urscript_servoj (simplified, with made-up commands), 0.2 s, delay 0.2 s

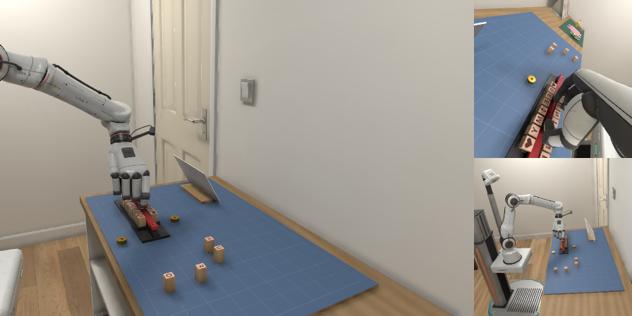R joints -35 14 104 -61 98 99, 507 168 56, 0 2 -100, 11 -99 -2, 32, tips 22 30 160, 22 103 161, 9 62 105, -14 57 94, -30 56 84. Torso joints 359. Base. Camera 344 -891 489, 41 87 -26, 91 -42 3
servoj([-0.6187, 0.2488, 1.8222, -1.0715, 1.7175, 1.7326])
rq_move(196)
set_thumb([0.022, 0.030, 0.160])
set_index([0.022, 0.103, 0.161])
set_middle([0.009, 0.062, 0.105])
set_ring([-0.014, 0.057, 0.094])
set_little([-0.030, 0.056, 0.084])
set_torso([0.359])
set_base([0.000, 0.000, 0.0000])

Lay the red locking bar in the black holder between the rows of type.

servoj([-0.6166, 0.2545, 1.8353, -1.0572, 1.6866, 1.7555])
rq_move(216)
set_thumb([0.024, 0.039, 0.153])
set_index([0.024, 0.094, 0.155])
set_middle([0.009, 0.062, 0.102])
set_ring([-0.014, 0.057, 0.091])
set_little([-0.030, 0.056, 0.082])
set_base([0.000, 0.000, 0.0001])
